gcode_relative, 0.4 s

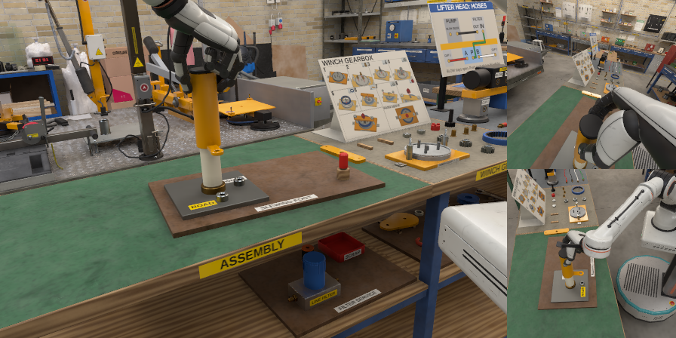R 509 552 276, 40 15 -91, 38 -92 2, 47, tips 22 31 177, 33 99 178, 9 100 178, -15 61 80, -31 59 72. Camera -361 513 386, 94 -6 -34, -8 -100 -5

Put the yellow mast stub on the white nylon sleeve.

G91 G1 X4.3 Y1.5 Z-48.6 A-0.4 B1.8 C-0.6 S32.9
